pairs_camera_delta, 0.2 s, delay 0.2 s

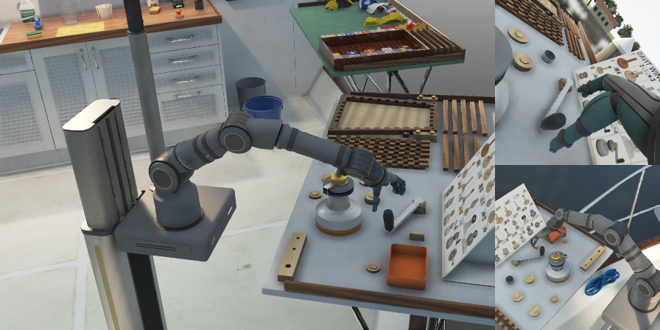R 385 95 1612, 18 82 54, 77 -46 44, 81, tips 13 -10 103, 17 89 104, 4 90 105. Base. Camera 1003, -8 -87 -48

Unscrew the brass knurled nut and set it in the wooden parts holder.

position x=-19 y=-43 z=-12 rotation rx=+0.4 ry=+15.9 rz=+12.9 grip=-1 thumb thumb_x=+0 thumb_y=+0 thumb_z=+0 index index_x=+0 index_y=+0 index_z=+0 middle middle_x=+0 middle_y=+0 middle_z=+0 | base forward=+0 left=+0 turn_left=+0.0
